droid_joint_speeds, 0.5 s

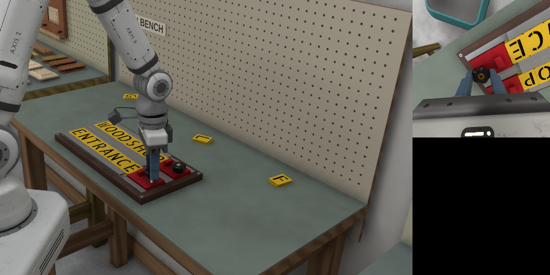R joints 50 17 135 0 28 -163, 290 -279 61, 0 -1 -100, 92 39 0, 34. Torso joints 499. Base. Camera -721 -470 651, 90 6 -43, 9 -99 6

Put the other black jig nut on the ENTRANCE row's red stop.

[0.00, 0.04, 0.00, 0.00, -0.04, 0.00, 0.75, 0.000, 0.000, 0.000, 0.000]
